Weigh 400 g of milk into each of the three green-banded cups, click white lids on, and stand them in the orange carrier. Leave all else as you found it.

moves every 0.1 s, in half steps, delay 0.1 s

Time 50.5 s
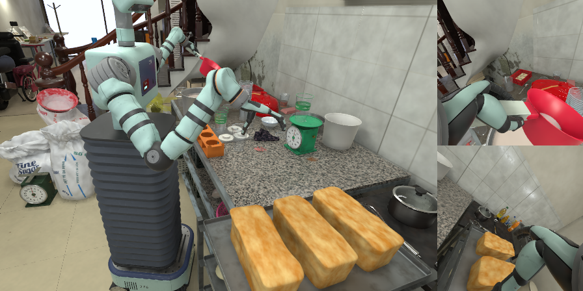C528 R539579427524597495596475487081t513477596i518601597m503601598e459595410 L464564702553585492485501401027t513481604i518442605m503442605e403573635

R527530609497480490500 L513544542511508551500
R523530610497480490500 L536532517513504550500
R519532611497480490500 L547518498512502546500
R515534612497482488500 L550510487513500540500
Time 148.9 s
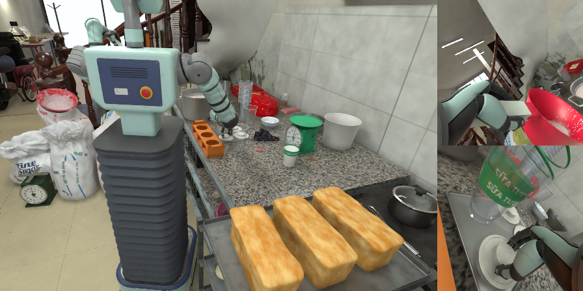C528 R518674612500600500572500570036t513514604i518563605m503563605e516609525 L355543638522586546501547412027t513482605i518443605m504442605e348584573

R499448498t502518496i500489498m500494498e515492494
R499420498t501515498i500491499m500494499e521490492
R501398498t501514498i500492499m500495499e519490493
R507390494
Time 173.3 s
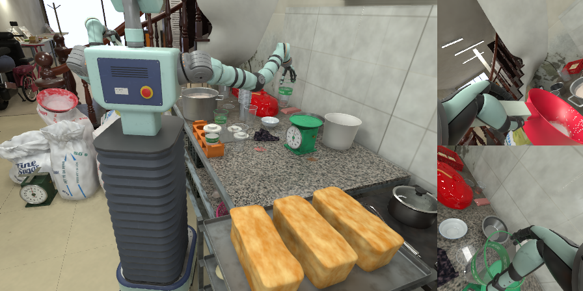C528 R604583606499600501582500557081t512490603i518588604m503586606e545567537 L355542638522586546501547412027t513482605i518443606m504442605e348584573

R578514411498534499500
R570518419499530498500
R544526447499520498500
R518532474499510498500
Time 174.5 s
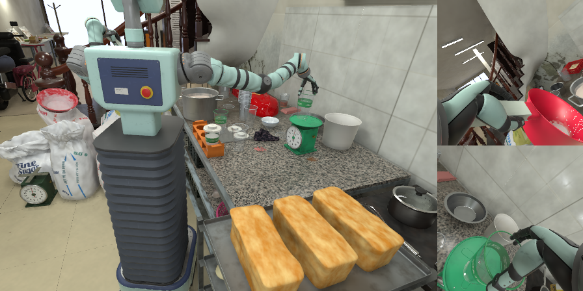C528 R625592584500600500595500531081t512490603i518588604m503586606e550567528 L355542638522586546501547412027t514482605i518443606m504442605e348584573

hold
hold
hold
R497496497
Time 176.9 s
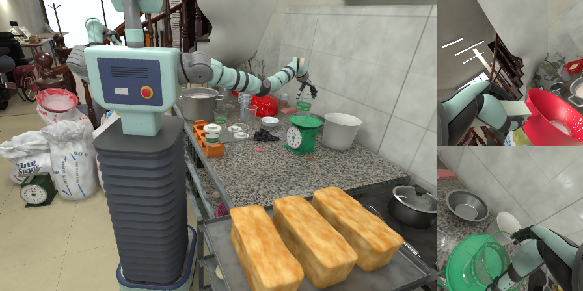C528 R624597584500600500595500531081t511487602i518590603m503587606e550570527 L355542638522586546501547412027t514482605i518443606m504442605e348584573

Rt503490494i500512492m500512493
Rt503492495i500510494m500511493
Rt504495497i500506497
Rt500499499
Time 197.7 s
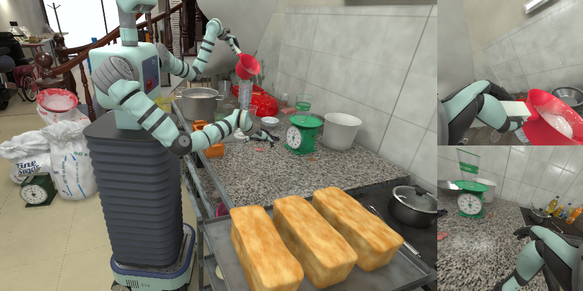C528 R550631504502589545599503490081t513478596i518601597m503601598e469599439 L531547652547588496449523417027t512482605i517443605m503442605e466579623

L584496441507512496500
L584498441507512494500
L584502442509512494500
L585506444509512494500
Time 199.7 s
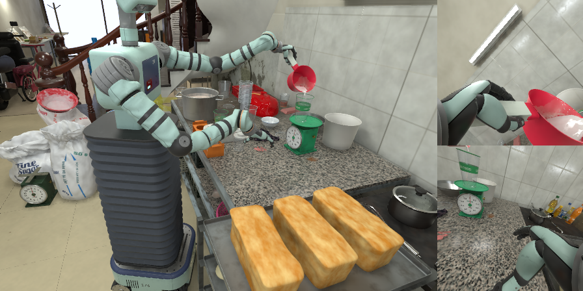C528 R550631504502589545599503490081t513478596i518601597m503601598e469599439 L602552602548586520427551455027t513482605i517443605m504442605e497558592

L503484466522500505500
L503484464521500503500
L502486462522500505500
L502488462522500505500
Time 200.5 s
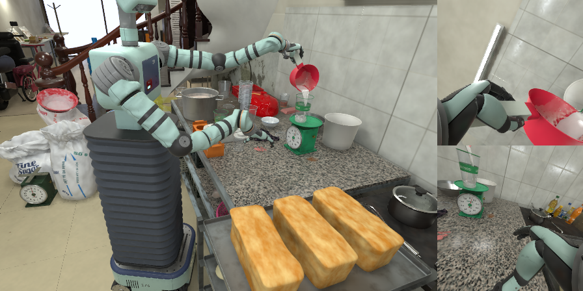C528 R550631504502589545599503490081t513478596i518601597m503601598e469599439 L605548589541579546423557472027t513482605i518443605m504442605e501553581

hold
hold
hold
L495498497
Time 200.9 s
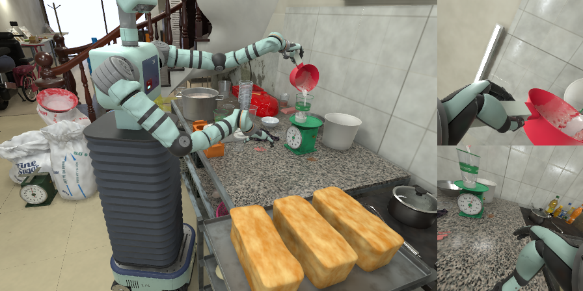C528 R550631504502589545599503490081t513478596i518601597m503601598e469599439 L605548589541579546423557472027t513482605i518443605m504442605e501553581

hold
hold
L496496499
hold
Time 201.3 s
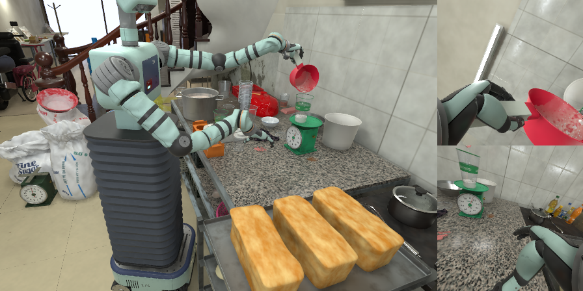C528 R550631504502589545599503490081t513478596i518601597m503601598e469599439 L605548589541579546423557472027t513482605i518443605m504442605e501553581

hold
hold
hold
hold
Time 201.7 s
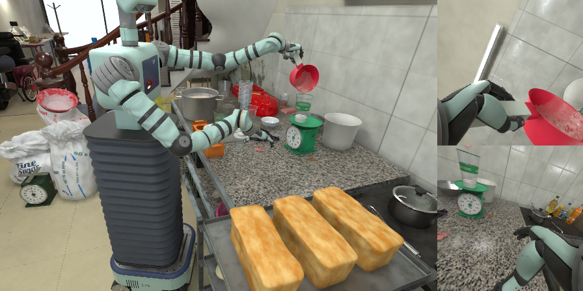C528 R550631504502589545599503490081t513478596i518601597m503601598e469599439 L605548589541579546423557472027t513482605i518443605m504442605e501553581

hold
hold
hold
hold
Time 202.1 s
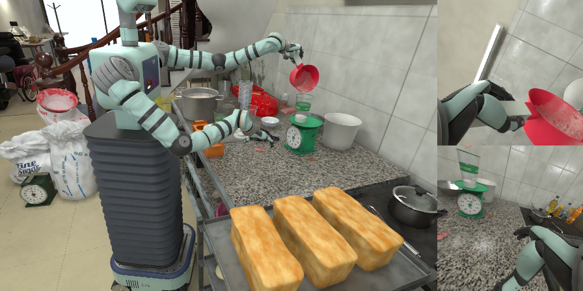C528 R550631504502589545599503490081t513478596i518601597m503601598e469599439 L605548589541579546423557472027t513482605i518443605m504442605e501553581

hold
hold
hold
hold
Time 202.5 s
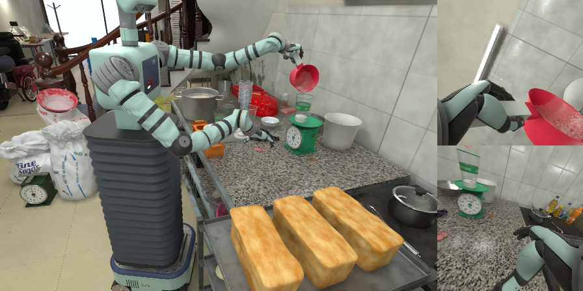C528 R550631504502589545599503490081t513478596i518601597m503601598e469599439 L605548589541579546423557472027t513482605i518443605m504442605e501553581

hold
hold
hold
hold
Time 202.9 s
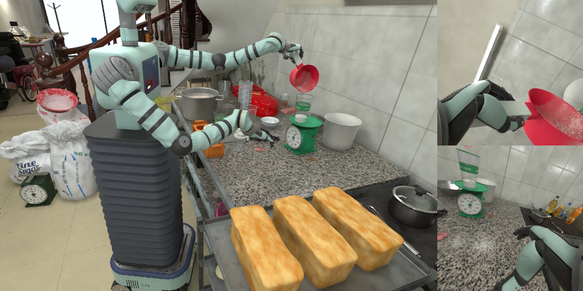C528 R550631504502589545599503490081t513478596i518601597m503601598e469599439 L605548589541579546423557472027t513482605i518443605m504442605e501553581

hold
hold
hold
hold
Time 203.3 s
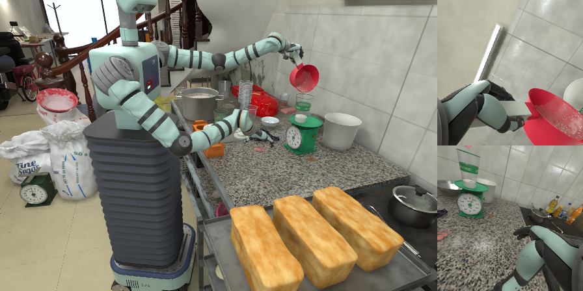C528 R550631504502589545599503490081t513478596i518601597m503601598e469599439 L605548589541579546423557472027t513482605i518443605m504442605e501553581

hold
hold
hold
hold
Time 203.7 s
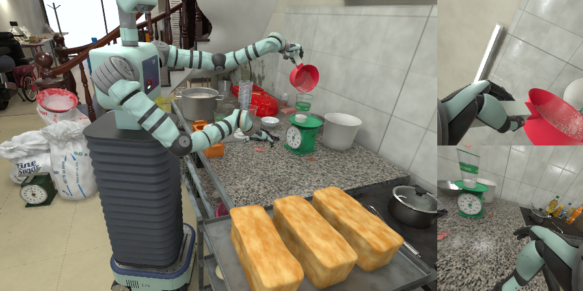C528 R550631504502589545599503490081t513478596i518601597m503601598e469599439 L605548589541579546423557472027t513482605i518443605m504442605e501553581

hold
hold
hold
hold
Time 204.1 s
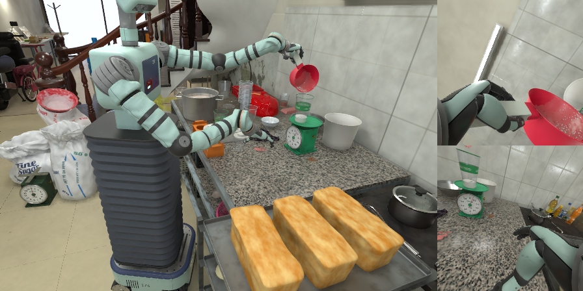C528 R550631504502589545599503490081t513478596i518601597m503601598e469599439 L605548589541579546423557472027t513482605i518443605m504442605e501553581

hold
hold
hold
hold
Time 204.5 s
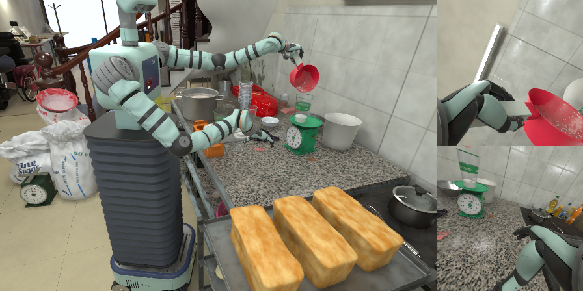C528 R550631504502589545599503490081t513478596i518601597m503601598e469599439 L605548589541579546423557472027t513482605i518443605m504442605e501553581

hold
hold
hold
hold
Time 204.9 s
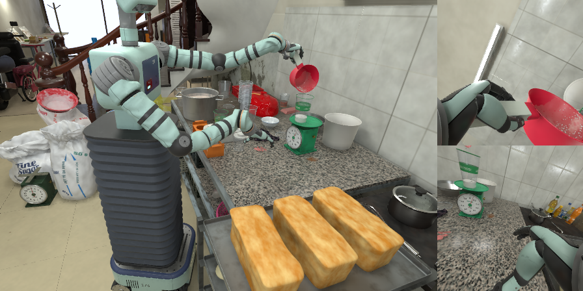C528 R550631504502589545599503490081t513478596i518601597m503601598e469599439 L605548589541579546423557472027t513482605i518443605m504442605e501553581

hold
hold
hold
hold
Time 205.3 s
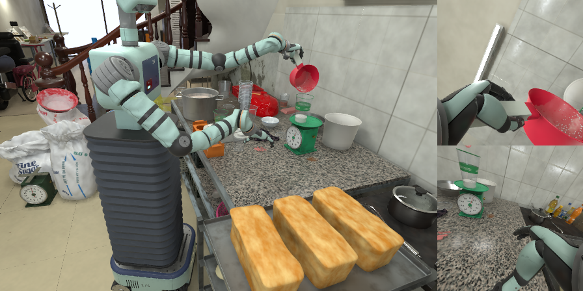C528 R550631504502589545599503490081t513478596i518601597m503601598e469599439 L605548589541579546423557472027t513482605i518443605m504442605e501553581

hold
hold
hold
hold
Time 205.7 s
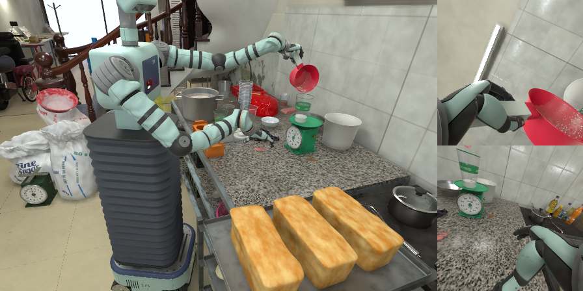C528 R550631504502589545599503490081t513478596i518601597m503601598e469599439 L605548589541579546423557472027t513482605i518443605m504442605e501553581

hold
hold
hold
hold
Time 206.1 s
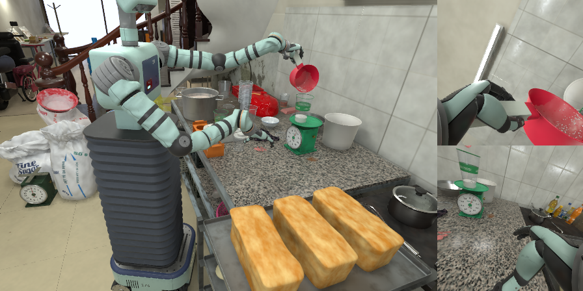C528 R550631504502589545599503490081t513478596i518601597m503601598e469599439 L605548589541579546423557472027t513482605i518443605m504442605e501553581

hold
hold
hold
hold
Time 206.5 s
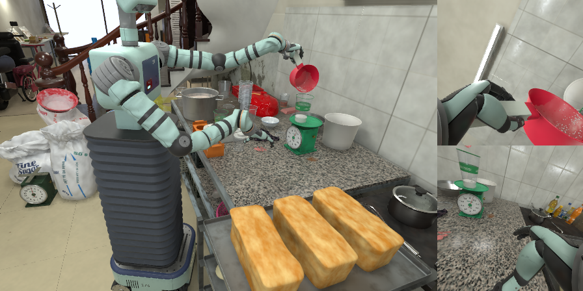C528 R550631504502589545599503490081t513478596i518601597m503601598e469599439 L605548589541579546423557472027t513482605i518443605m504442605e501553581

hold
hold
hold
hold
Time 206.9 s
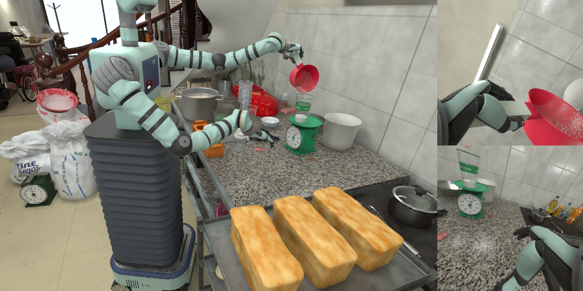C528 R550631504502589545599503490081t513478596i518601597m503601598e469599439 L605548589541579546423557472027t513482605i518443605m504442605e501553581

hold
hold
hold
hold
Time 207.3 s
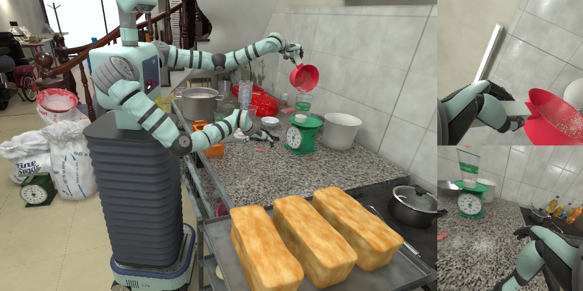C528 R550631504502589545599503490081t513478596i518601597m503601598e469599439 L605548589541579546423557472027t513482605i518443605m504442605e501553581

hold
hold
hold
hold
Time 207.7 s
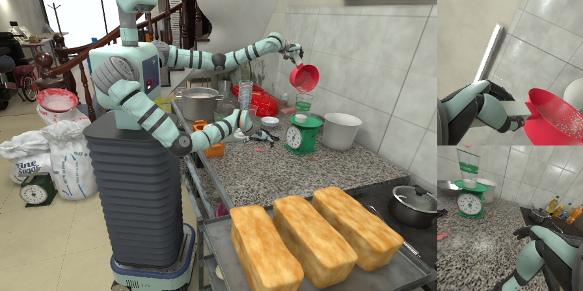C528 R550631504502589545599503490081t513478596i518601597m503601598e469599439 L605548589541579546423557472027t513482605i518443605m504442605e501553581

hold
hold
hold
hold
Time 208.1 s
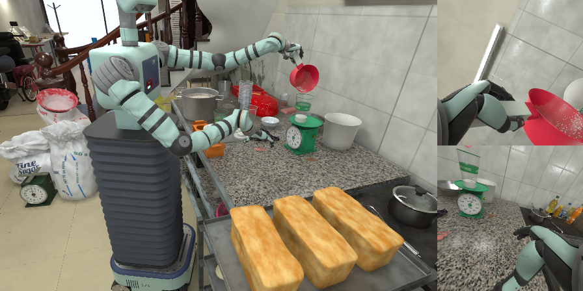C528 R550631504502589545599503490081t513478596i518601597m503601598e469599439 L605548589541579546423557472027t513482605i518443605m504442605e501553581

hold
hold
L490498523484500496500
L483496546471500493500
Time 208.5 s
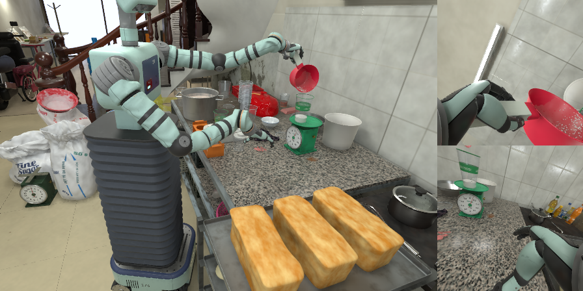C528 R550631504502589545599503490081t513478596i518601597m503601598e469599439 L605548589541579546423557472027t513482605i518443605m504442605e501553581

L483470538480498495500e493488529
L481444524493496498500
L465446532496492501500
L445466552493488504500
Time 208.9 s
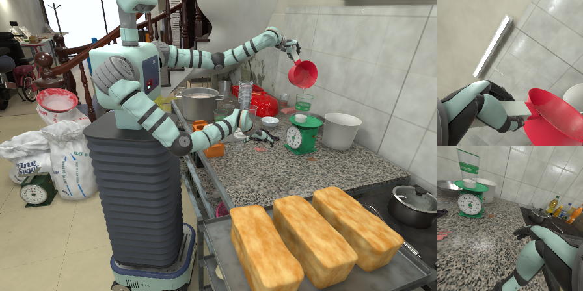C528 R550631504502589545599503490081t513478596i518601597m503601598e469599439 L602543597544583535425555463027t513482605i518443605m504442605e500552587

L428492573491484505500
L417510586489480505500
L415518593489478505500
L413518594489476505500t501481495i500512496
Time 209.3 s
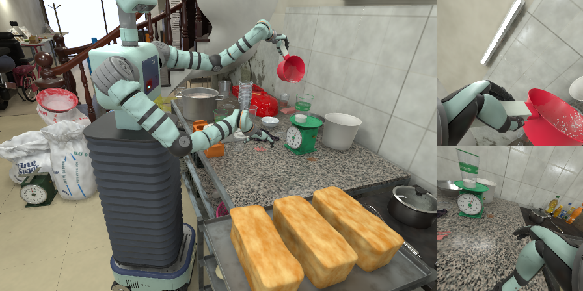C528 R550631504502589545599503490081t513478596i518601597m503601598e469599439 L588541611537587533428550451027t513482605i518443605m504442605e495558597

L413518592489476507500
L414518587489478507500
L413518585488478507500e465526538
L412520588488476507500
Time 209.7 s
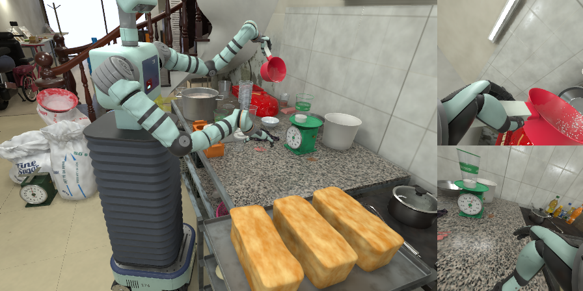C528 R550631504502589545599503490081t513478596i518601597m503601598e469599439 L569546632529591531436542436027t512482605i518443605m504442605e488567606

L410520588489476507500
L409522586489478507500
L408524582489478505500
L406524581489478505500e462518529
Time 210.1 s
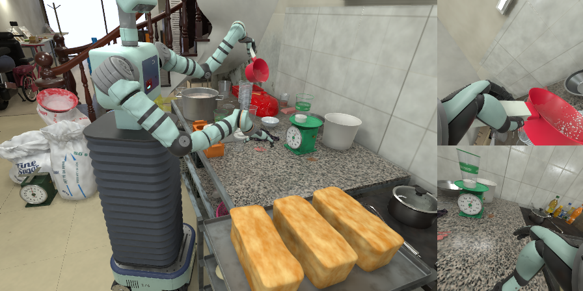C528 R550631504502589545599503490081t513478596i518601597m503601598e469599439 L550551651521594526446533423027t512482605i518443605m504442605e480573614

L405524579489478507500e462514529
L405524577489476507500e464512526
L404526575489478507500e464512526
L402526576489478507500e460510527
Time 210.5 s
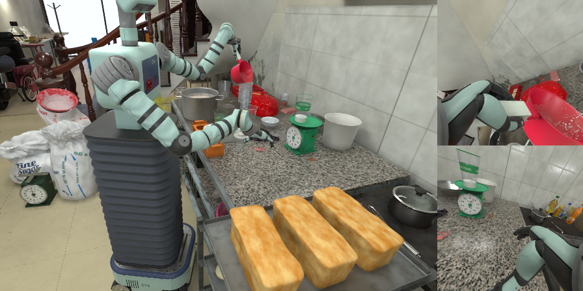C528 R550631504502589545599503490081t513478596i518601597m503601598e469599439 L529557669514597520459524412027t512482605i518443605m504442605e471577619

L400528574488478507500e457508526
L399528572489478505500
L399530572489478505500
L399530570489478507500t503481495m500506497
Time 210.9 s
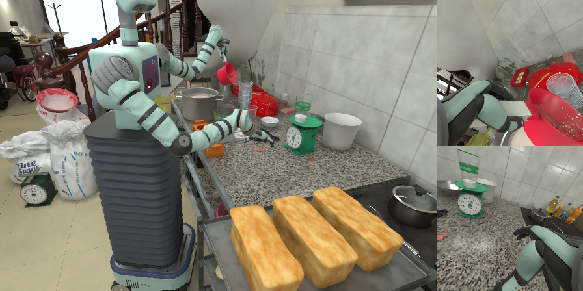C528 R550631504502589545599503490081t513478596i518601597m503601598e469599439 L508564686508599513472514405027t512482605i518443605m504442605e462579625

L397530571489478507500
L401532570489478507500e444490531
L412538565490480509500
L424548556492482508500
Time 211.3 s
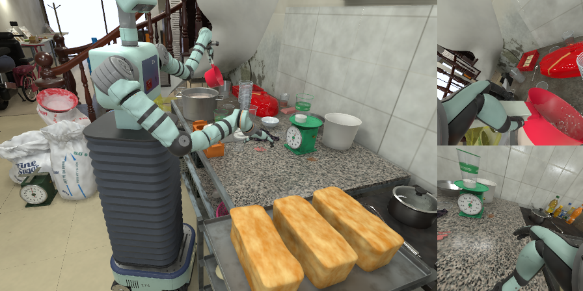C528 R550631504502589545599503490081t513478596i518601597m503601598e469599439 L486572701502600504487504401026t513482605i518443605m503442605e451578631

L449562541495486512500
L474572528498490515500
L497582513500494515500
L511590503502498514500
